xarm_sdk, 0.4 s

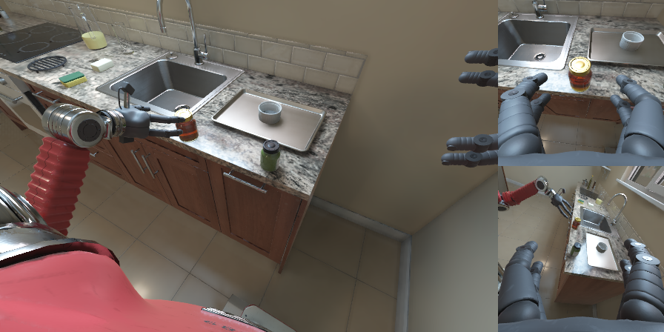R 456 -102 352, 12 93 -34, 93 1 36, 126, tips 18 -74 147, 18 74 147, -18 74 147, -18 -74 147. L 421 503 140, 84 9 -53, 9 -100 -2, 104, tips 18 61 148, 18 -59 148, -18 -59 148, -18 59 148. Camera 90 37 519, 58 32 -75, 48 -88 0
right.set_servo_cartesian([456.0, -102.0, 352.0, 133.4, -60.5, 133.3])
right.set_gripper_position(850)
right.move_thumb(18.4, -73.8, 146.7)
right.move_index(18.4, 73.6, 146.7)
right.move_middle(-18.4, 73.6, 146.7)
right.move_ring(-18.4, -73.6, 146.7)
left.set_servo_cartesian([421.2, 502.8, 139.6, -177.4, -57.9, 3.2])
left.set_gripper_position(702)
left.move_thumb(18.4, 61.1, 147.6)
left.move_index(18.4, -59.0, 147.8)
left.move_middle(-18.4, -59.0, 147.8)
left.move_ring(-18.4, 59.0, 147.8)

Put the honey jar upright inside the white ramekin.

right.set_servo_cartesian([456.0, -101.8, 352.0, 133.3, -60.5, 133.4])
left.set_servo_cartesian([436.7, 503.7, 124.7, -179.9, -57.4, 8.8])
left.set_gripper_position(741)
left.move_thumb(18.4, 62.9, 147.2)
left.move_index(18.4, -63.4, 146.8)
left.move_middle(-18.4, -63.4, 146.8)
left.move_ring(-18.4, 63.3, 146.8)
